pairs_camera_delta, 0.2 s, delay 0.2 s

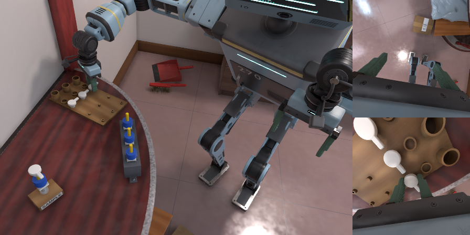R -356 -133 1188, -9 70 70, -61 -60 52, 30. L 305 53 707, -8 71 70, -77 -49 40, 110. Base. Camera 805, 9 -71 -70

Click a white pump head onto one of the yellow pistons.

R: position x=+18 y=-24 z=-58 rotation rx=-0.1 ry=+2.1 rz=+2.1 grip=-12 | L: position x=+0 y=+0 z=+0 | base forward=+0 left=+0 turn_left=+0.0
